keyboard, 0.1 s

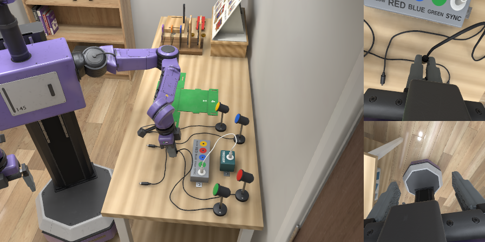R -478 765 494, 0 100 0, -91 0 -42, 94. L -35 921 771, 17 98 -2, -8 -1 -100, 10. Base. Camera 1013, 0 70 71, 100 0 0

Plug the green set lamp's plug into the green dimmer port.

L> d11 r1 s3 l4 x10
